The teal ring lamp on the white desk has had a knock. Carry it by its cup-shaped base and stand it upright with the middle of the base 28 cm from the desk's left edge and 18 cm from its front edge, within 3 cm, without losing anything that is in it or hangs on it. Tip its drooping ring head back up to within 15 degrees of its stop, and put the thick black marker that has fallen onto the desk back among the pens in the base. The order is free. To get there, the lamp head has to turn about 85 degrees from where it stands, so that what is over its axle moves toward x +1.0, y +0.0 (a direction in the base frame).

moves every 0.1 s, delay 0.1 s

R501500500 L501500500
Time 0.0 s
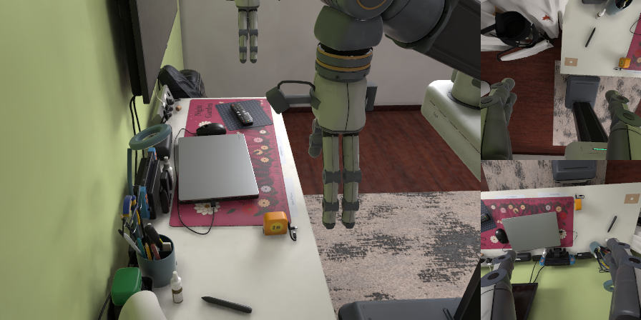C534 R504582493500600500503500400126t500425646i512574647m488574647e528531494 L528580362499600500496500600126t500575645i512426647m488426647e550532371

R501503500 L501503500
R501509500e500506500 L501509500e500506500
R501517500e500514500 L501517501e500514500
R501524500e500521500 L501523501e500520500
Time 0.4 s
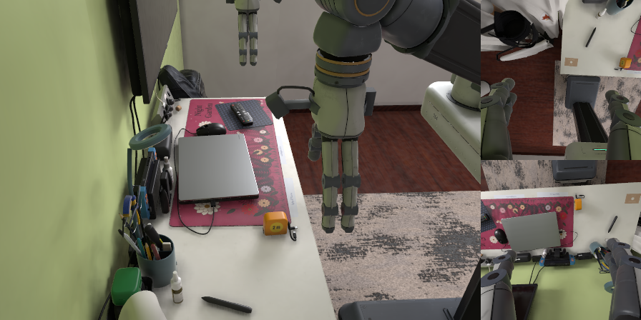C534 R504585493500600500503500400126t500425646i512574647m488574647e528532494 L528583362499600500496500600126t500575645i512426647m488426647e550533371

R501528501e501524500 L501527500e501524500
R502529501e501525500 L502529500e501525500
R502524500e500521500 L502525500e501522500
R501521500e500518500 L501521501e500518500
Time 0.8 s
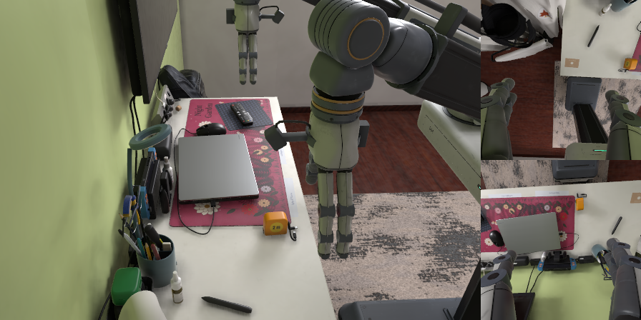C534 R504596494501600500503500400126t500425646i512574647m488574647e528543494 L528594362499600500496500600126t500575645i512426647m488426647e550544371

R501520500e500518500 L501520500e500518500
R501521501e500519500 L501521500e500519500
R501520500e500517500 L501520500e500518500
R501514500e500512500 L501514501e499512500
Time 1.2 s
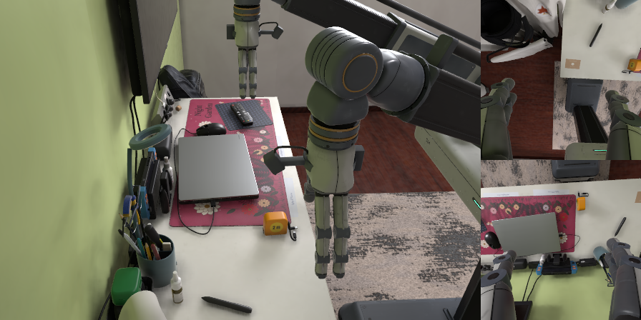C534 R504605493500600500503500400126t500425646i512574647m488574647e528552494 L528603362499600500496500600126t500575645i512426647m488426647e550553371

R501506500 L501506501
hold
hold
hold
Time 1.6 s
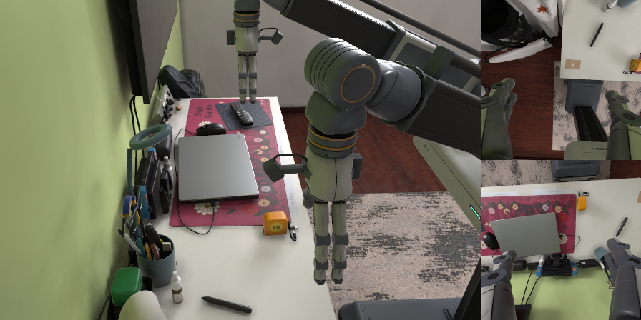C534 R504607493500600500503500400126t500425646i512574647m488574647e528555494 L528605362499600500496500600126t500575645i512426647m488426647e550556371

hold
L501503501500503500500t500495500i500505500m500505500
L500506503500507500500t500488500i500512500m500512500
L498510505500511500500t500488500i500512500m500512500
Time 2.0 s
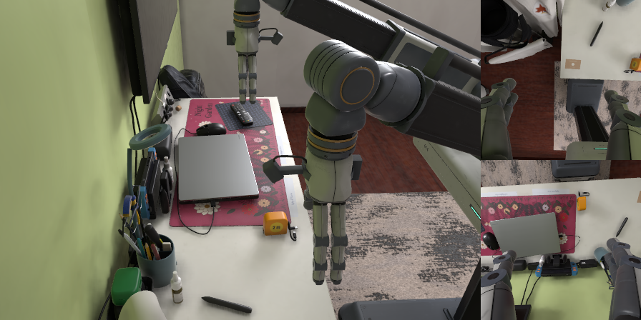C534 R504607493500600500503500400126t500425646i512574647m488574647e528556494 L528606363499600500499500600125t500572646i512430647m488430647e550557371

L496513507500515500500t500490500i500511500m500511500
L495515509500518500500t500493500i500511500m500511500
L495516509500520501500t500495500i500511500m500511500
L496516509500520501500t500495500i500511500m500511500
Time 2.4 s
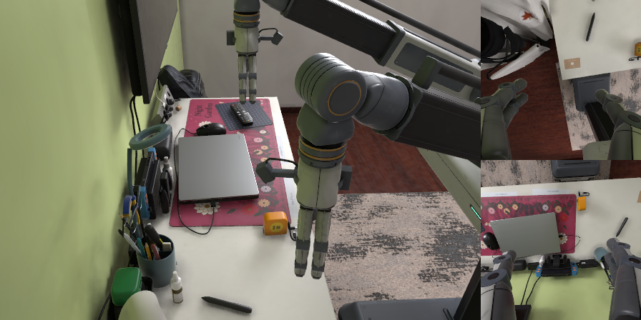C534 R504607493500600500503500400126t500425646i512574647m488574647e528556494 L526611366500600500521500598096t500559646i512445647m488445647e548561374

L496516509500519500500t500494500i500511500m500511500
L495517510500519500500t500492500i500511500m500511500
L495517509501519500500t500491500i500511500m500511500
L495516509501520500500t500491500i500512500m500512500
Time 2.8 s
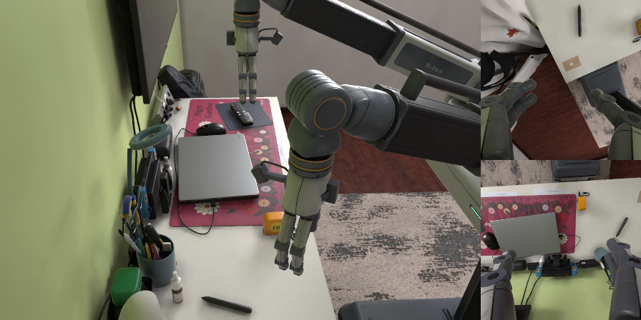C534 R504607493500600500503500400126t500425646i512574647m488574647e528556494 L524618369499600500548500588076t500551646i512458647m488458647e547567377

L495516509500520500500t500491500i500510500m500510500
L495516509500519501500t500492500i500505500m500505500
L496516509500519501500t500491500i500504500m500504500
L495516509500519500500t500497500i500501500m500501500
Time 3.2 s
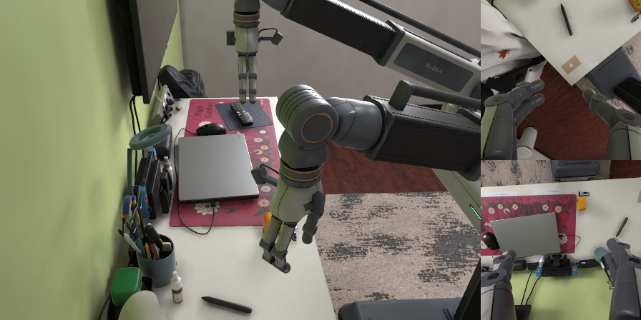C534 R504607493500600500503500400126t500425646i512574647m488574647e528556494 L521624373499600501571500571055t500540646i512468647m488468647e545572380

L495516509500520500500t500494499i500507499m500507499
L495516509500520500500i500501500m500501500
L495516509500519500500t500495500
L495515509500519500500t500497500i500498500m500498500
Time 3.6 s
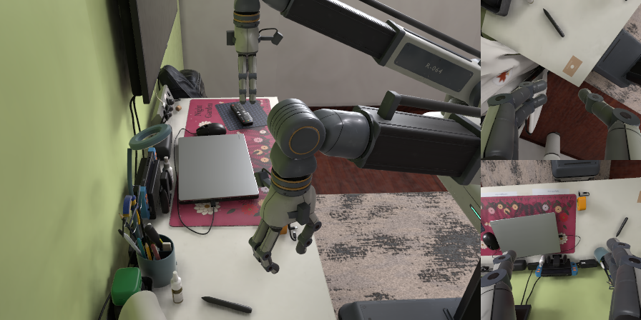C534 R504607493500600500503500400126t500425646i512574647m488574647e528556494 L519631377500600501588500548045t500534645i512472647m488472647e543578383

L495515508500519500500t500498500
L496516508500519500500
L496516509500520500500
L495516509500520501500
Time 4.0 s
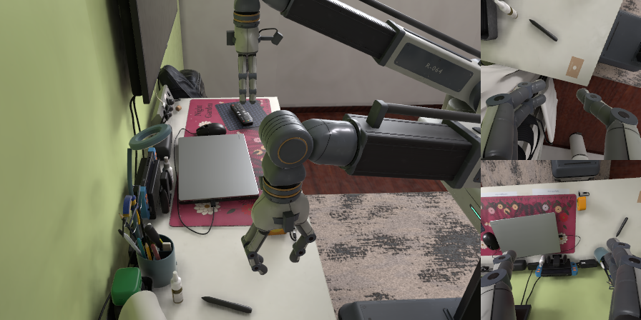C534 R504607493500600500503500400126t500425646i512574647m488574647e528556494 L516637380500600500598500521044t500532645i512470647m488470647e540583386

L495516509500519501500
L495516509500519500500
L495516509500519500500
L495515508500519500500
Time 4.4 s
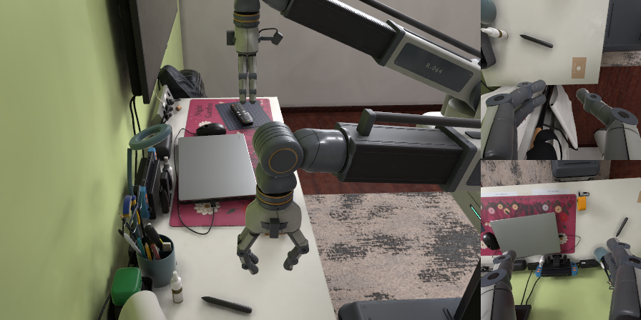C534 R504607493500600500503500400126t500425646i512574647m488574647e528556494 L514644384500600500600500493044t500532645i512470647m488470647e538589389

L496516508500519500500
L496516508500520500500
L496516509500520500500
L495516509500519500500
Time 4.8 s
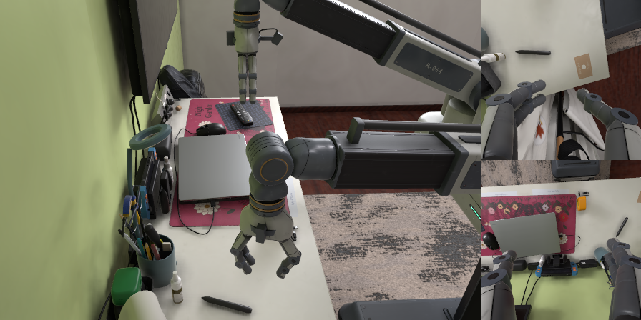C534 R504607493500600500503500400126t500425646i512574647m488574647e528556494 L511650387500600500594500465044t500532645i512470647m488470647e536594392

L495516509500519500500
L496516508501519501500
L496516508501520501500
L496516508500520500500
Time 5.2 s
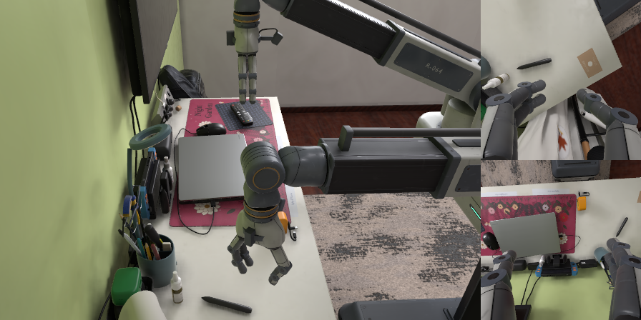C534 R504607493500600500503500400126t500425646i512574647m488574647e528556494 L509657391500600501580500440044t500532645i512470647m488470647e534599395

L496515508500519500500
L496516508500519500500
L496515507500519500500
L496515507500519500500
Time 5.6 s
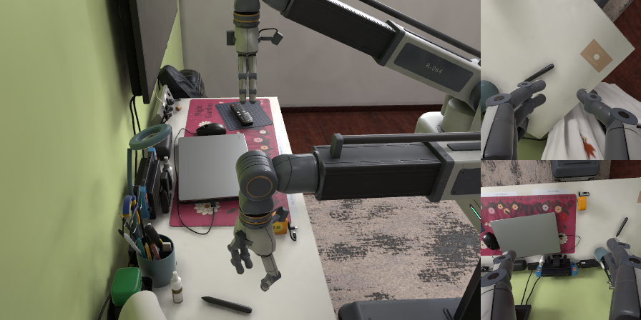C534 R504607493500600500503500400126t500425646i512574647m488574647e528556494 L507664394500600500560500420044t500532645i512470647m488470647e532605398

L496515507501519501500
L496515507501520501500
L496514507500520500500
L497515507500519500500
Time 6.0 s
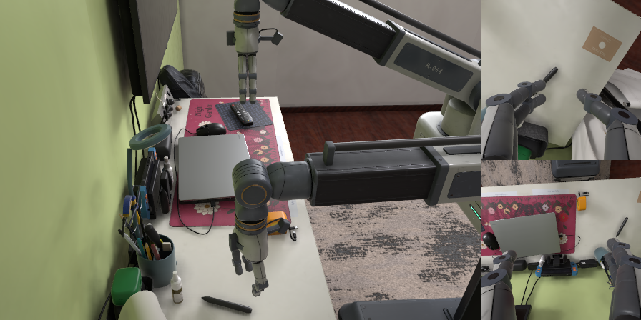C534 R504607493500600500503500400126t500425646i512574647m488574647e528556494 L505670397500600501535501406044t500532645i512470647m488470647e530610400

L497514506500519500500
L497514506500519500500
L496514506500520500500
L497515506500520500500
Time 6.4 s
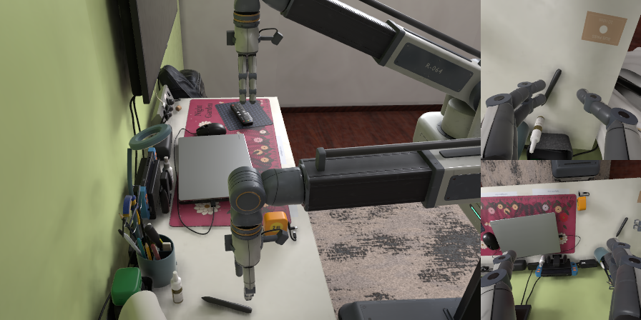C534 R504607493500600500503500400126t500425646i512574647m488574647e528556494 L503676400500600500508500400044t500532645i512470647m488470647e528615402

L497515506500519500500
L498515506500518500500
L498516505500517500500
L498515504500513501500
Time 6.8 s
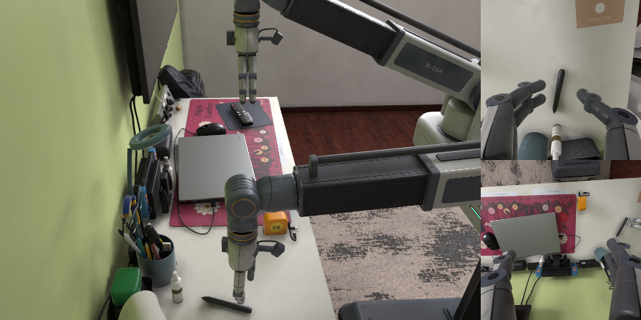C534 R504607493500600500503500400126t500425646i512574647m488574647e528556494 L501682402501600500480500402044t500532645i512470647m488470647e527620404

L499512502500509500500
L501507501
hold
L501501500500500501500
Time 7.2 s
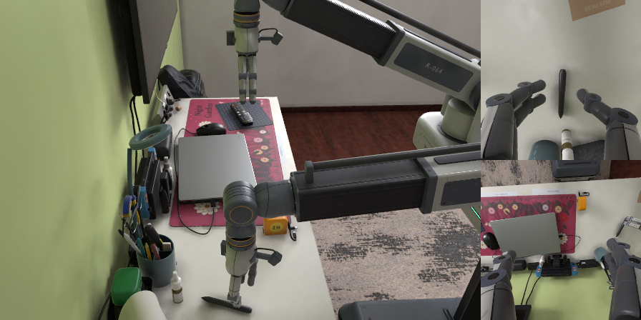C534 R504607493500600500503500400126t500425646i512574647m488574647e528556494 L501686403501600500469500405044t500532645i512470647m488470647e526624405

hold
hold
L500509500500499500500t500496500i500504500m500504500
L499518499t500495500i500505500m500505500
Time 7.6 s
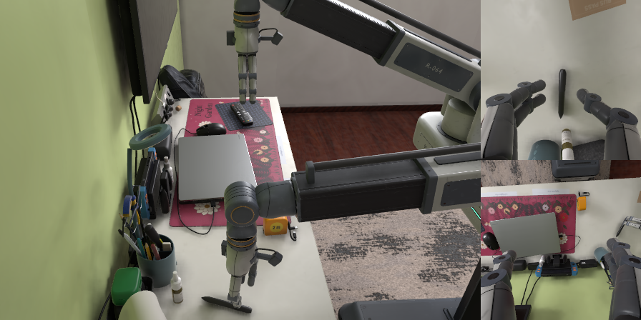C534 R504607493500600500503500400126t500425646i512574647m488574647e528556494 L501686403500600500469500405044t500531645i512470647m488470647e526624405

L499524499500499500500t500495500i500505500m500505500
L499525499t500495500i500505500m500505500
L500522499t500498500i500502500m500502500
L501518499t500495499i500504499m500504499
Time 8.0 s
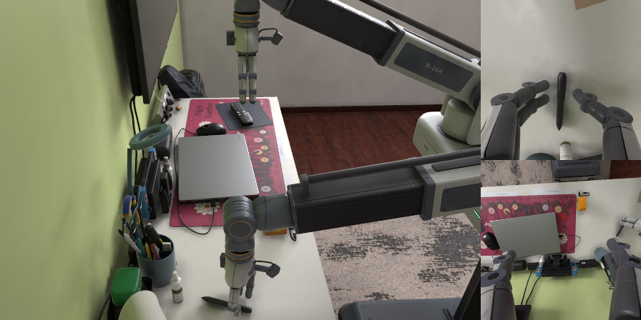C534 R504607493500600500503500400126t500425646i512574647m488574647e528556494 L500696403501600500470500405032t500525645i512476647m488476647e525632405

L501510500t500498500i500501500m500501500
Lt500495499i500504499m500504499
Lt500492498i500506499m500506499
Lt500491497i500507498m500507498
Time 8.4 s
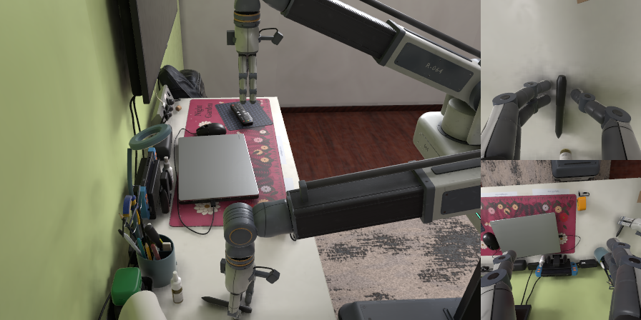C534 R504607493500600500503500400126t500425646i512574647m488574647e528556494 L500699403500600500470500405026t500522645i512479646m488479646e525635405

Lt500493498i500506499m500506499
Lt500495499i500505499m500505499
Lm500504500
Lt500497500i500504500m500504500
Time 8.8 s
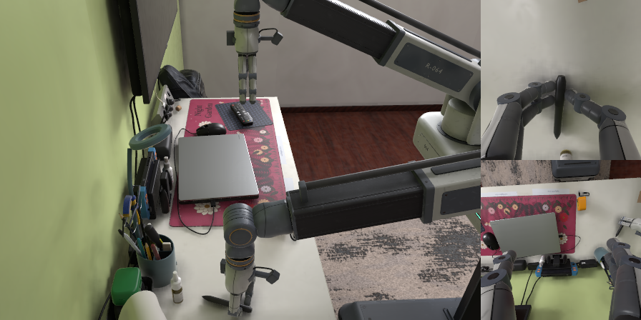C534 R504607494500600500503500400126t500425646i512574647m488574647e528556494 L500699403500600500470500405011t500514643i512485645m488485644e525636405

hold
Lt500496499m500504499
L500498500500498500500t500495498i500504499m500505499
L500492500502497500500i500505499
L500485501505494500500
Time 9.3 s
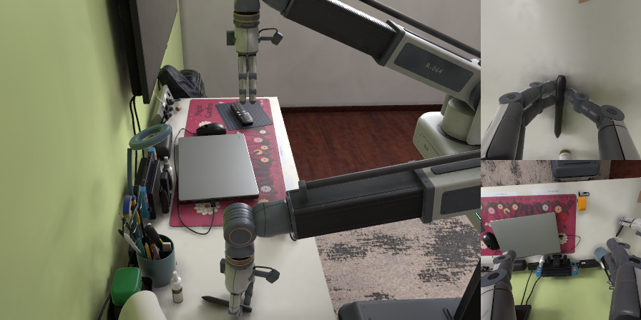C534 R504607493501600500503500400126t500425646i512574647m488574647e528556494 L500699403500600500472501404010t500513643i512486645m488486645e525635405

L501481502507489501500
L500481503509486501500t500494499m500505499
L500483503511485501500
L499485503511484501500t500494498
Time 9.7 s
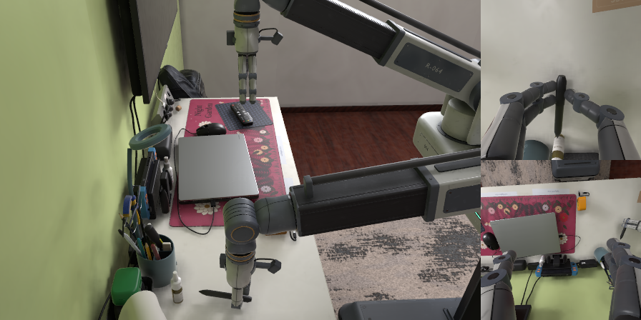C534 R504607493500600500503500400126t500425646i512574647m488574647e528556494 L500691404498599512487511401010t500513644i512487646m488486646e526630401

L499485504511484501500t500493497i500506498m500506498
L498486505511485501500
L498487504512485501500
L498488505512484501500
